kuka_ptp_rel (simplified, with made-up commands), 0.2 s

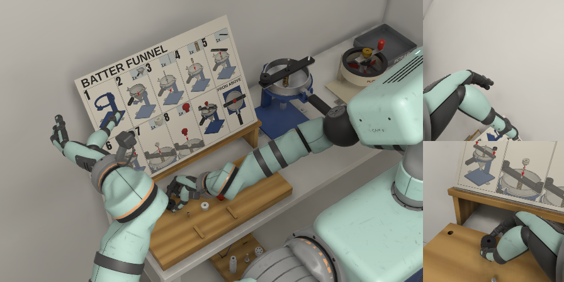R joints 66 3 -89 59 26 -45 140, 508 168 46, 7 58 -81, 99 -11 0, 12, tips 13 22 104, 13 56 105, 5 37 57. L joints 3 76 38 140 72 -79 165, 413 350 551, 82 -57 -5, -56 -82 14, 81, tips 13 10 103, 18 -89 104, 3 -89 105. Torso joints 329. Base. Camera -239 542 1230, 55 -37 -75, -57 -82 -1

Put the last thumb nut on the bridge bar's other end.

R: PTP_REL {A1 0.98, A2 2.66, A3 1.72, A4 5.34, A5 2.44, A6 -4.14, A7 0.01}
R: GRIP(0.0)
R: SET_middle({middle_x 0.0, middle_y 0.0, middle_z -1.2})
L: PTP_REL {A1 0.02, A2 0.04, A3 -0.03, A4 0.02, A5 -0.01, A6 -0.03, A7 0.06}
